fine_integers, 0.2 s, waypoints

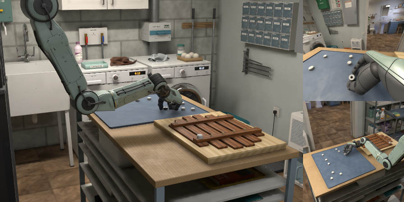R 671 262 22, -6 63 -78, 100 10 0, 17, tips 20 31 148, 20 82 150, 8 52 89, -14 48 79. Base. Camera 27 -1492 568, 30 92 -27, 95 -31 0
67055,26163,2237,-17262,-19019,-6076,1673,1955,3102,14831,2008,8160,14995,826,5211,8915,-1351,4837,7927,0,0,0

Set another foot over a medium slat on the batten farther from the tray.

67059,26166,2126,-17263,-19017,-6072,908,1955,3502,14831,2136,7429,15003,815,5169,8945,-1356,4873,7950,2,0,-1
